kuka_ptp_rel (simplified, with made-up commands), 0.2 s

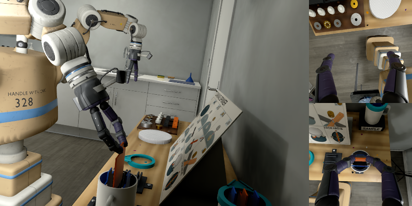R joints 141 43 -121 93 -63 7 -134, 562 -340 984, 60 4 -80, 8 -100 0, 23, tips 0 -20 145, 0 19 146. L joints 162 -10 131 88 76 66 -61, 369 361 1053, 0 0 -100, 0 -100 0, 126, tips 0 75 146, 0 -74 147. Torso joints 339. Base. Camera 713 -835 1175, -17 97 -18, 97 20 13

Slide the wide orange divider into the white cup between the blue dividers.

R: PTP_REL {A1 -3.13, A2 1.58, A3 -0.40, A4 2.67, A5 2.38, A6 -3.78, A7 0.78}
R: GRIP(7.5)
L: PTP_REL {A1 -0.02, A2 0.03, A3 0.04, A4 -0.05, A5 -0.01, A6 0.02, A7 0.03}
